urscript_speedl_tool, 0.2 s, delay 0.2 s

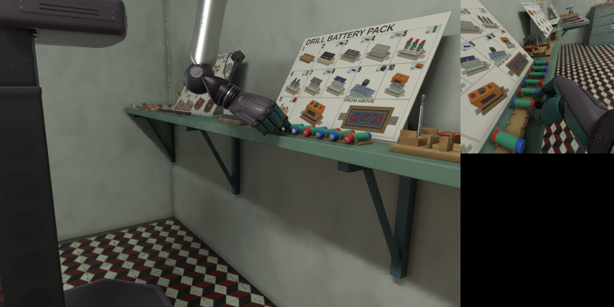R 128 90 783, 68 64 36, 49 -3 -87, 4, tips 15 33 124, 17 60 125, 7 44 67, -10 40 59, -21 39 54. Base. Camera 907, 0 19 98, 100 0 0

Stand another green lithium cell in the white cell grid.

speedl(in_tool([0.074, -0.072, -0.046, 0.33, -0.36, 0.04]), a=5)
rq_move(255)
set_thumb([0.000, 0.000, 0.000])
set_index([0.000, 0.000, 0.000])
set_middle([0.000, 0.000, -0.005])
set_ring([0.000, 0.000, 0.000])
set_little([0.000, 0.000, 0.000])
set_base([0.000, 0.000, 0.00])
